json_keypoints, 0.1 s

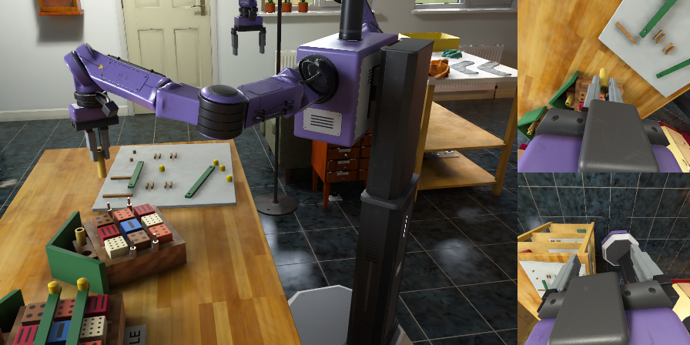R 529 -244 278, 0 0 -100, -62 -79 0, 94. L 433 566 173, 1 0 -100, -44 -90 0, 17. Base. Camera -406 1239 596, 47 -78 -42, -86 -52 0
{"right": {"points": [529.2, -244.8, 397.9, 564.3, -199.6, 277.9, 493.8, -289.2, 277.8]}, "left": {"points": [431.8, 566.7, 293.2, 425.4, 549.6, 173.2, 441.3, 582.5, 173.2]}, "base": [0.0, 0.0, 0.000]}

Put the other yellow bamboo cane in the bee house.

{"left": {"points": [389.1, 623.6, 292.0, 382.1, 609.1, 172.0, 396.7, 638.5, 172.0]}}
